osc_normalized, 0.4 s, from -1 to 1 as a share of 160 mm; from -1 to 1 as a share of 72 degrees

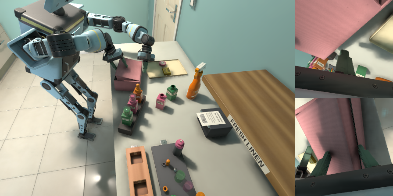R 484 -84 103, 42 5 -90, -90 -10 -43, 67. L 642 -62 81, 3 -64 -77, 87 40 -30, 0. Base. Camera 782 -944 735, -9 69 -72, 98 17 4

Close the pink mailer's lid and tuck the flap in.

[-0.009, -0.009, 0.042, -0.003, 0.000, -0.003, -0.23, 0.000, 0.000, 0.000, 0.000, 0.000, 0.000, 1.00, 0.000, 0.000, 0.000]
